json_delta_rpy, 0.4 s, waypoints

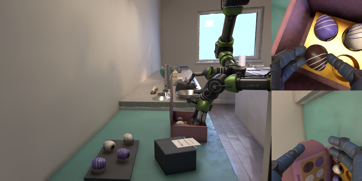R 308 -196 196, 78 -25 -57, -58 4 -81, 44, tips 0 -31 146, 12 29 147, -12 30 147. L 358 38 41, 41 18 -89, 10 -98 -15, 35, tips 0 26 144, 12 -27 146, -12 -25 147. Base. Camera 567 939 394, 6 -98 -18, -100 -5 -4

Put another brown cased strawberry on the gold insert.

{"right": {"position": {"x": -0.1, "y": 0.1, "z": 0.1}, "thumb": {"thumb_x": 0.0, "thumb_y": -0.6, "thumb_z": 0.0}, "index": {"index_x": 0.0, "index_y": 0.1, "index_z": -0.1}, "middle": {"middle_x": 0.0, "middle_y": 0.2, "middle_z": 0.2}}, "left": {"position": {"x": -0.7, "y": 1.0, "z": -1.4}, "rotation": {"roll": 0.3, "pitch": 0.2, "yaw": 0.0}, "grip": 0.34, "thumb": {"thumb_x": 0.0, "thumb_y": 4.0, "thumb_z": 0.0}, "index": {"index_x": 0.0, "index_y": -3.0, "index_z": 0.0}, "middle": {"middle_x": 0.0, "middle_y": -3.0, "middle_z": 0.0}}}
